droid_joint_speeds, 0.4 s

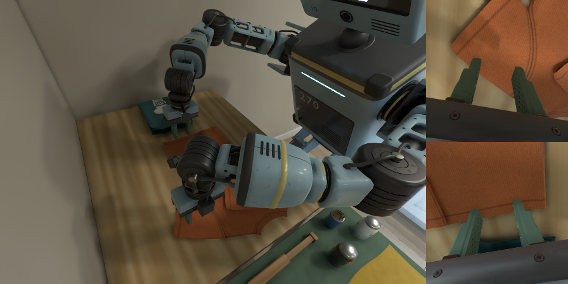R joints 134 28 -116 83 -75 73 -45, 584 -177 53, -1 0 -100, 100 8 -1, 40. L joints 121 15 -94 55 93 -86 -45, 658 138 56, 0 -1 -100, -100 -9 1, 40. Torso joints 355. Base. Camera 764 356 536, -38 -63 -68, -89 45 8

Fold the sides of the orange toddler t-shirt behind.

[0.00, 0.00, 0.00, 0.01, 0.00, 0.00, 0.00, 0.64, 0.00, 0.00, 0.00, 0.01, 0.00, 0.00, 0.01, 0.63, 0.000, 0.039, 0.000, 0.000]
